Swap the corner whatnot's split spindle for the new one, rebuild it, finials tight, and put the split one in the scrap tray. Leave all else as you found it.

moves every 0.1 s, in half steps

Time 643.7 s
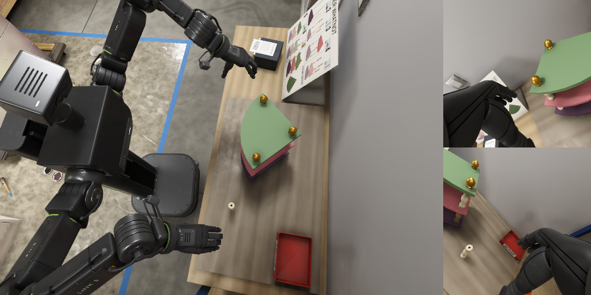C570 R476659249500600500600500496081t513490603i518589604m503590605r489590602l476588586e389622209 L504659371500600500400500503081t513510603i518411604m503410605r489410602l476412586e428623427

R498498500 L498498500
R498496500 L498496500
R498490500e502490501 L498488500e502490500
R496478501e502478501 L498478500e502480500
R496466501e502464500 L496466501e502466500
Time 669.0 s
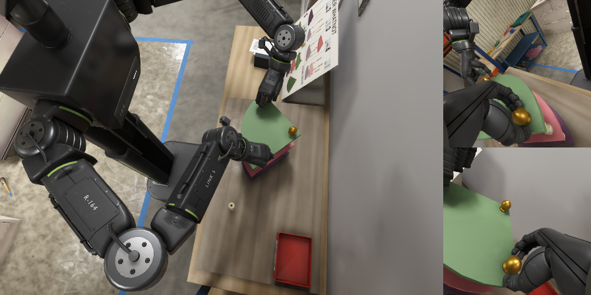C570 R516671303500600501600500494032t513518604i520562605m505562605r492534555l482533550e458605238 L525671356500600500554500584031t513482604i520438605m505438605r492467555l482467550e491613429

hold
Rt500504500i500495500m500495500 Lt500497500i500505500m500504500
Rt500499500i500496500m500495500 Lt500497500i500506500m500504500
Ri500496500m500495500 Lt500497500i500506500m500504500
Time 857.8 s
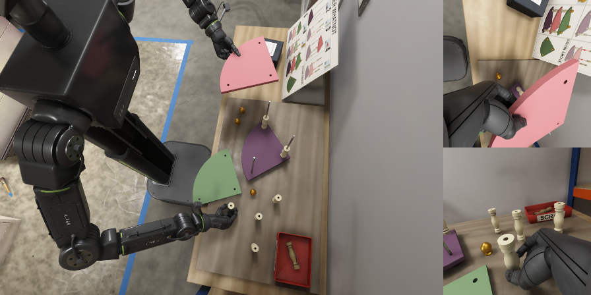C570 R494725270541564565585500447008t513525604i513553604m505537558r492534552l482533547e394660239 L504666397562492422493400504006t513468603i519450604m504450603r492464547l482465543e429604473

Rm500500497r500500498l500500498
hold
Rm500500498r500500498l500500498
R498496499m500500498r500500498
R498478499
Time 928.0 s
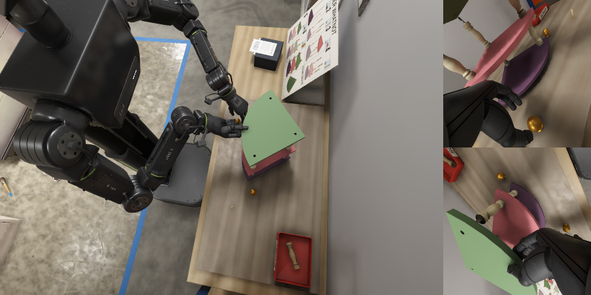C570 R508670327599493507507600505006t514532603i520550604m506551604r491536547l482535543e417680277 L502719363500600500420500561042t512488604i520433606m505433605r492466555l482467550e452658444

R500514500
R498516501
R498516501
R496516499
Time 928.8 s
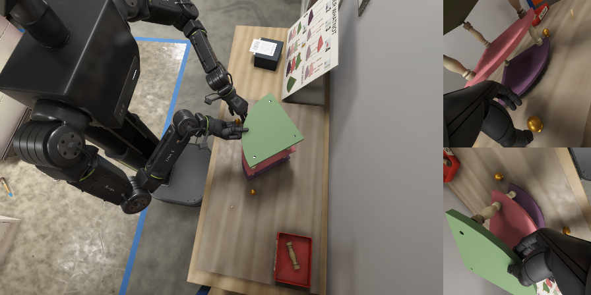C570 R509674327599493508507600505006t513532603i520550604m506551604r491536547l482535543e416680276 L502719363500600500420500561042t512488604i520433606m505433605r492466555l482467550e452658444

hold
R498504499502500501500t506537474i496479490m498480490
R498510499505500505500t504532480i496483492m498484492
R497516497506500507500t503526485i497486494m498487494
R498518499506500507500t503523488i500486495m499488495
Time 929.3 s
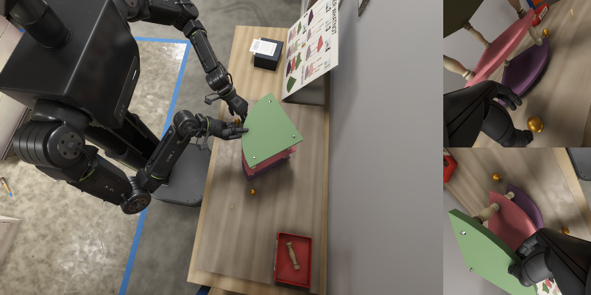C570 R509676327600495508504600507006t512532603i515551604m505551604r491536547l482535543e416680276 L502719363500600500421500561042t512488604i520433606m505433605r492466555l482467550e452658444

Rt504521490i503487495m500489495
Rt503519492i501488496m501490496
R498502499t503518492i499490496
Ri499491497m499491496
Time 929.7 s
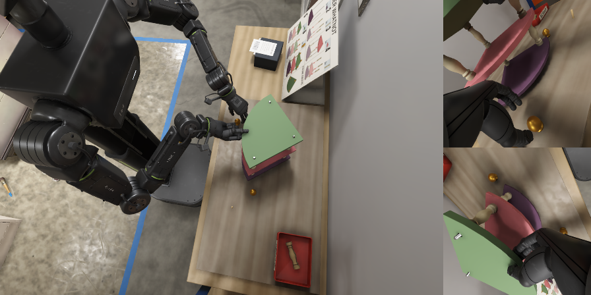C570 R509678327600497508503600508007t513531603i519550604m506551605r491536547l482535543e415680276 L502719363500600500420500561042t512488604i520433606m505433605r492466555l482467550e452658444

Rt502518493
Rt502517493
Rt502516493i499492497m499492496 L498506499
L496520499
L495532497
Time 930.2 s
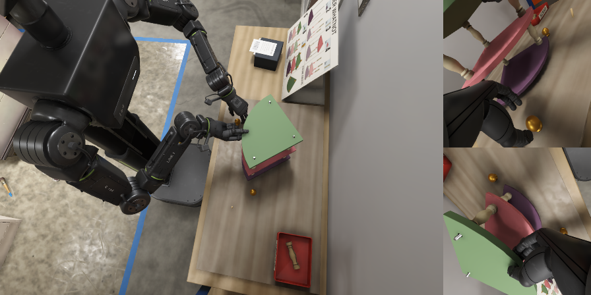C570 R509678327600497508503600508007t512531603i520550605m505551605r491536547l482535543e415680276 L502720363500600500421500561042t512488604i520433606m505433605r492466555l482467550e452659443

Rt503516494 L496538499
L496536499t500494500i500505500m500505500
L496534499
L496526499i500506500
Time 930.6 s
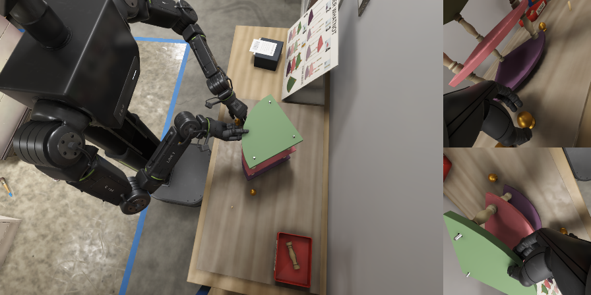C570 R509678327600497508503600508007t512531603i520550605m505551605r491536547l482535543e415680276 L502726363500600500421500561034t512483604i520437606m505437605r492466555l482467550e451661442

Lt500498500i500502500m500501500
Lt501494499i500504499m500503499r500500499l501500499
Lt501500500i500502500m500501500r499500500l501500500
Lt500496499i500504499m500502499
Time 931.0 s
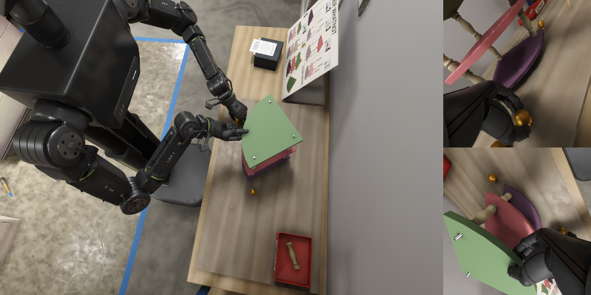C570 R509678327600497508503600508007t512531603i520550605m505551605r491536547l482535543e415680276 L502728363500600500421500561028t513480604i520441605m505439605r492466555l482467549e450661441

Lt500492498i499505499m500504499r500500498l500500498
Lt500489498i499506499m500505499
hold
Lt501494499i500505499r500500498l501500498
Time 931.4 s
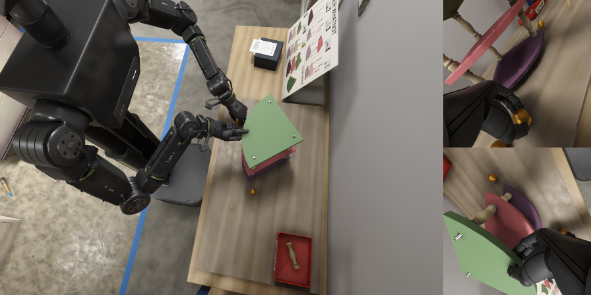C570 R509678327600497508503600508007t512531603i520550605m505551605r491536547l482535543e415680276 L502728363500600500421500561021t513476604i519443605m505442604r492466553l482467547e450661441

Lt501494499i500506499m500503500r500500498
Lm500504500r500500498l500500498
Lt501493499r500500498l500500498
Lt501492498i499506499r500500498
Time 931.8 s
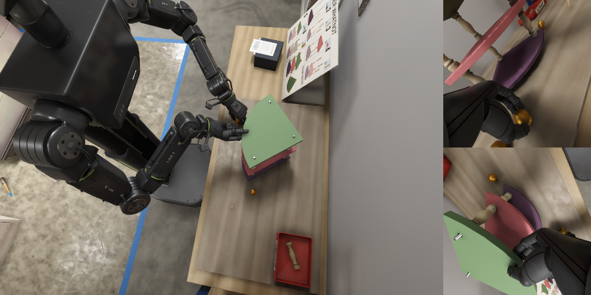C570 R509678327600497508503600508007t512531603i520550605m505551605r491536547l482535543e415680276 L502728363500600500421500561021t513477604i520445605m505444605r492466550l482467545e450661441

Lt501493498i499504499r500500498l500499498
Rt504516493m500492497 L499500498501500502500r500499498
hold
Ll500499499
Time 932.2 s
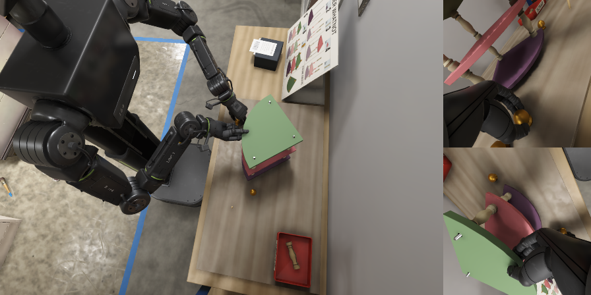C570 R509678327600497508503600508007t513531603i520550605m505552605r491536547l482535543e415680276 L502728363500600500420500561021t513477604i520445605m505444605r492465548l482466543e450661441

hold
L498496501r499499499
L498480501
L498454499500496500500
L496416493500486500500
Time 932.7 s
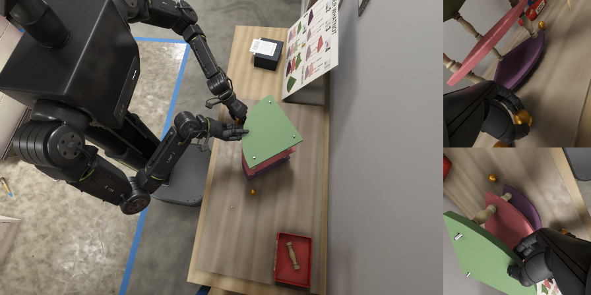C570 R509678327600497508503600508007t513531603i520550605m505552605r491536547l482535543e415680276 L502726363499600500420499561021t513477604i520445605m505444605r491465547l482465543e451661442

L493380490500476500500
L491352484501466498500t501491498i499505499
L489340482501460498500t501490498i499506499m500504499e526496489
L491362484500464500500t501489498e532496481
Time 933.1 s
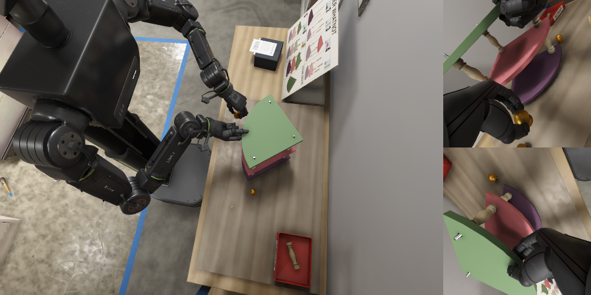C570 R509678327600497508503600508007t513531603i520550605m505552605r491536547l482535543e415680276 L501705361500600500412500547020t513477604i520444605m505444605r491464547l482465543e452659442

L492392486500472500500m500504498e557474488
L496418485500480500500e600418501
L496432487500484500500r500499499e637360507
L498436492500484500500e646322501
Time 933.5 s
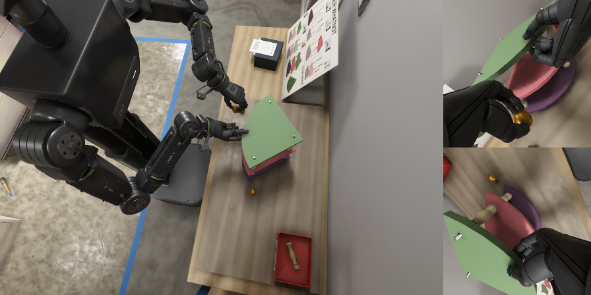C570 R509678327600497508503600508007t513531603i520550605m505552605r491536547l482535543e415680276 L500689358501600499406501535020t513477604i520444606m505444604r491464547l482465543e465650441

L502434493501480502500e641298477
L510428491501474502500e623288451
R498498499 L516420483502470501500e602294428
Re500498500 L530414475502464501500e576310410
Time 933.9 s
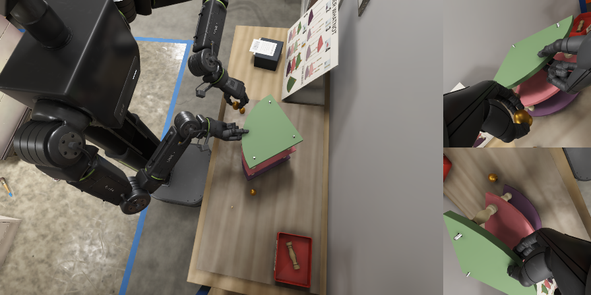C570 R509678327600497508503600508007t513531603i520550605m505552605r491536547l482535543e415680276 L501678356500600499403501524020t513477604i520444606m505444604r491464547l482465543e486619436

L545414460502458501500e556332397
L563424445502456501500e540356385
Rt505516494m499491496 L580438430502454501500e528376372
L599460418502454499500e518396356
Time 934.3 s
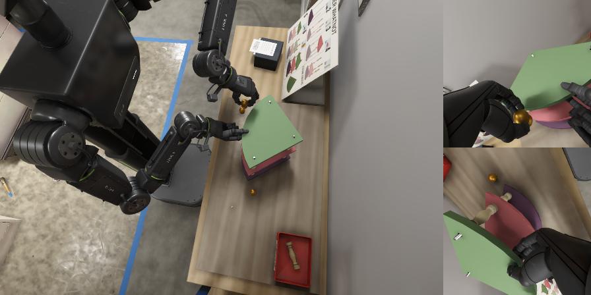C570 R509678327600497508503600508007t513531603i520550605m505552605r491536547l482535543e415680276 L510667349499600500400499501020t513477604i520444606m505444604r491464547l482465543e494595419

L613478408502454499500e507412340
L626492402499456498500e503454339
L631500399499456496500e501500348
L623504405499460496500e500538367
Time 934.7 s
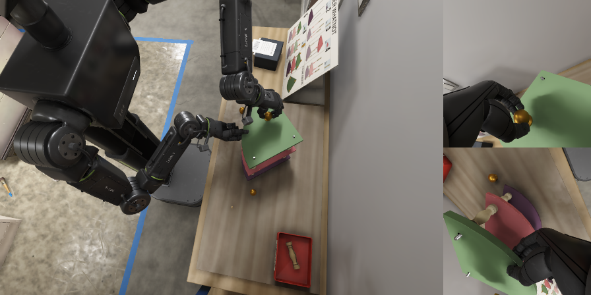C570 R509678327600497508503600508007t514531603i520550605m505552605r491536547l482535543e415680276 L527664336499600501402499479020t513477604i520444606m505444604r491464547l482465543e496585394

L608506418499466496500e498558382
L582506437499474498500e494556406
L558506457499482498500e494552433
L533504476499488498500e495538462
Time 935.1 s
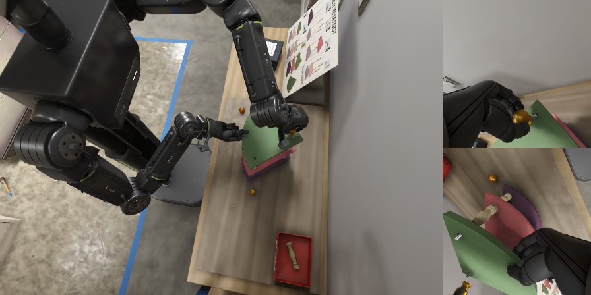C570 R509678327600497508503600508007t514531603i520550605m505552605r491536547l482535543e415680276 L545665322499600501409500459020t513477604i520444606m505444604r491464547l482465543e495593378

L514504490
L504502499499498498500
hold
hold
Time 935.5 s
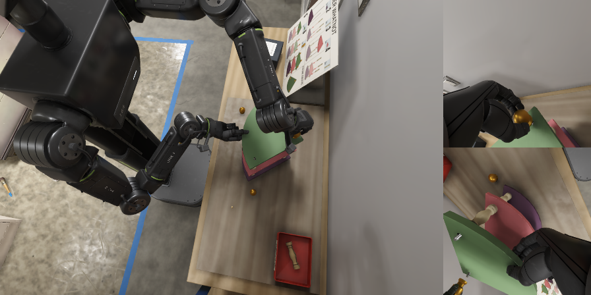C570 R509678327600497508503600508007t514531603i520550605m505552605r491536547l482535543e415680276 L547666320500600500410500457020t513477604i520444606m505444604r491464547l482465543e495596375

hold
hold
hold
L497498503
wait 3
L497506503
Rt503516493 L497514505498500501500
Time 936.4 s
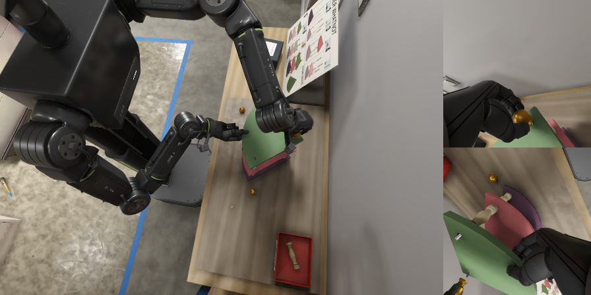C570 R509678327600497508503600508007t514531603i520550605m505552605r491536547l482535543e415680276 L547666321500600500410500457020t513477604i520444606m505444604r491464547l482465543e495596375

L497520505
L499520504
hold
hold
